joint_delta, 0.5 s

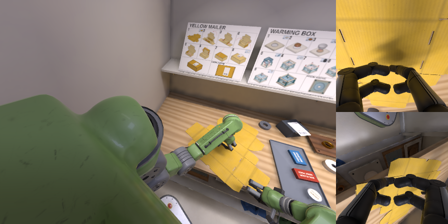R joints 3 -17 54 71 79 -130 -54, 480 -90 52, 7 52 -85, -30 83 48, 0, tips 0 0 147, 18 11 108, -18 11 108, -18 -11 108. L joints -5 6 38 68 46 -125 -37, 588 146 53, 20 -5 -98, -6 100 -6, 0, tips 1 0 147, 18 -11 108, -18 -11 108, -18 11 108. Torso joints 754. Base. Head 54 46. Camera 80 65 742, 40 56 -72, 81 -58 0

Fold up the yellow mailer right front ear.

R503500489501493510486500t500500500i500501501m500500500r500500500 L496501447494447590450500t500500499i500500500m500500500r500500501 B500500500
